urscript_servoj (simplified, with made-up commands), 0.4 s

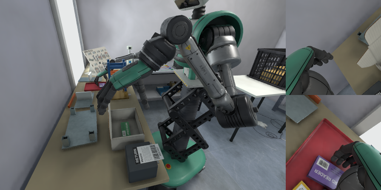R joints 54 39 -57 50 72 -36 -14, 642 -337 22, 2 1 -100, 97 24 2, 62, tips 15 8 124, 21 85 126, 4 85 125, -13 86 121, -28 88 110. L joints 0 45 41 124 58 -99 0, 382 449 302, 0 0 -100, -100 0 0, 96, tips 15 12 123, 21 -106 124, 4 -106 125, -13 -107 122, -28 -104 102. Torso joints 285. Base. Camera 361 753 501, -7 -88 -47, -100 6 4
right: servoj([0.9395, 0.6744, -0.9963, 0.8697, 1.2556, -0.6334, -0.2358])
right: rq_move(89)
right: set_thumb([0.015, 0.008, 0.124])
right: set_index([0.021, 0.085, 0.126])
right: set_middle([0.004, 0.085, 0.125])
right: set_ring([-0.013, 0.086, 0.121])
right: set_little([-0.028, 0.088, 0.110])
left: servoj([-0.0084, 0.7794, 0.7186, 2.1631, 1.0079, -1.7300, 0.0049])
left: rq_move(0)
left: set_thumb([0.015, 0.012, 0.123])
left: set_index([0.021, -0.106, 0.124])
left: set_middle([0.004, -0.106, 0.125])
left: set_ring([-0.013, -0.107, 0.122])
left: set_little([-0.028, -0.104, 0.102])
set_torso([0.285])
set_base([0.000, 0.000, 0.0000])

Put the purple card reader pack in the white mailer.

right: servoj([0.9369, 0.6680, -0.9949, 0.8583, 1.2580, -0.6263, -0.2436])
right: rq_move(107)
right: set_thumb([0.015, 0.014, 0.124])
right: set_index([0.021, 0.080, 0.126])
right: set_middle([0.004, 0.080, 0.125])
right: set_ring([-0.013, 0.080, 0.122])
right: set_little([-0.028, 0.085, 0.110])
set_base([0.000, 0.000, 0.0001])
